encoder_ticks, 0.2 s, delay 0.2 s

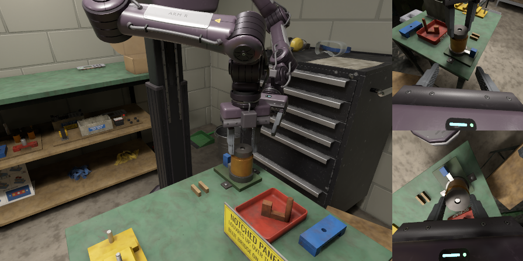R joints 51 22 -70 71 -80 -35 158, 487 -100 880, 1 0 -100, 48 88 0, 50. L joints 15 43 -58 94 -21 0 -152, 429 24 876, 35 -76 -55, -91 -41 0, 78. Torso joints 875. Base. Camera 860 -488 1197, -75 49 -44, 57 82 -4
2633,2298,1256,2855,1139,1651,3845,50,2214,2533,1392,3117,1810,2046,315,78,875,0,0,2048

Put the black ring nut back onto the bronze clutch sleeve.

2613,2291,1290,2843,1130,1625,4008,63,2214,2533,1392,3117,1810,2046,315,78,875,0,0,2048
